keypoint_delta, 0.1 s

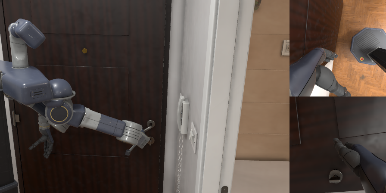R 2 784 1604, 41 67 63, -60 -32 73, 0, tips 64 95 80, 22 83 106, 5 84 111, -13 79 106, -32 68 91. L -565 791 1465, -49 72 -48, -51 -69 -51, 96, tips 15 12 123, 21 -106 124, 4 -106 125, -13 -107 122, -28 -104 102. Camera 1769, 1 30 95, 100 -2 0

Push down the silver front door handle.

R492496450493505499495503500i502494499m500500500r500500500l500501500 L501499497500500500500500501
